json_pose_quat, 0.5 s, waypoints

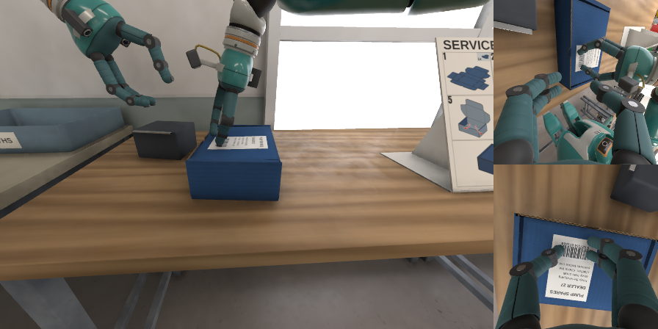R 563 47 92, 0 29 -96, 98 17 5, 33, tips 0 -26 146, 12 25 147, -12 23 146. L 560 159 179, -4 -66 -75, -5 -75 66, 43, tips 0 31 146, 12 -29 147, -12 -29 147. Base. Head -1 26. Camera 192 -2 201, 90 -1 -44, -2 -100 0
{"right": {"position": [0.563, 0.047, 0.092], "rotation": [0.091, -0.636, -0.758, -0.112], "gripper": 0.033, "thumb": [0.000, -0.026, 0.146], "index": [0.012, 0.025, 0.147], "middle": [-0.012, 0.023, 0.146]}, "left": {"position": [0.560, 0.159, 0.179], "rotation": [0.352, 0.935, -0.030, -0.013], "gripper": 0.043, "thumb": [0.000, 0.031, 0.146], "index": [0.012, -0.029, 0.147], "middle": [-0.012, -0.029, 0.147]}, "base": [0.000, 0.000, 0.000], "head": [-0.017, 0.452]}

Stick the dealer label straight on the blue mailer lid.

{"right": {"position": [0.563, 0.049, 0.081], "rotation": [0.092, -0.636, -0.758, -0.111], "gripper": 0.036, "thumb": [0.000, -0.026, 0.145], "middle": [-0.012, 0.029, 0.148]}, "left": {"position": [0.561, 0.160, 0.178]}}
